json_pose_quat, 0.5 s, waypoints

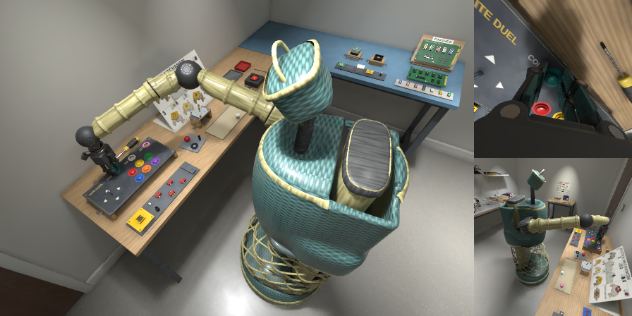R 866 137 70, 0 0 -100, 33 -94 0, 31. Base. Camera 28 513 980, 27 -55 -79, -93 -37 -5
{"arm": {"position": [0.866, 0.137, 0.070], "rotation": [0.000, 0.986, 0.166, -0.002], "gripper": 0.031}, "base": [0.000, 0.000, 0.000]}

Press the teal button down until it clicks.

{"arm": {"position": [0.866, 0.137, 0.080], "gripper": 0.002}}
